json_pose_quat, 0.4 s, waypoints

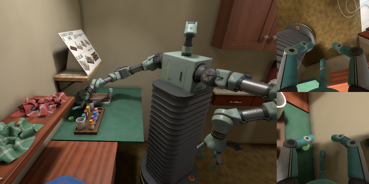R 701 -404 938, 88 12 -46, 34 -83 44, 54, tips 0 -35 146, 30 17 147, -30 17 146. L 245 416 905, 0 0 -100, 50 87 0, 60, tips 0 38 146, 33 -19 146, -33 -19 146. Base. Camera 857 648 1511, -52 -74 -43, -82 57 4
{"right": {"position": [0.701, -0.404, 0.938], "rotation": [0.098, 0.808, 0.276, 0.512], "gripper": 0.054, "thumb": [0.000, -0.035, 0.146], "index": [0.030, 0.017, 0.147], "middle": [-0.030, 0.017, 0.146]}, "left": {"position": [0.245, 0.416, 0.905], "rotation": [0.000, -0.257, -0.966, 0.001], "gripper": 0.060, "thumb": [0.000, 0.038, 0.146], "index": [0.033, -0.019, 0.146], "middle": [-0.033, -0.019, 0.146]}, "base": [0.000, 0.000, 0.000]}

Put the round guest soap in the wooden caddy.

{"right": {"position": [0.719, -0.410, 0.871], "rotation": [0.075, 0.873, 0.293, 0.382]}}
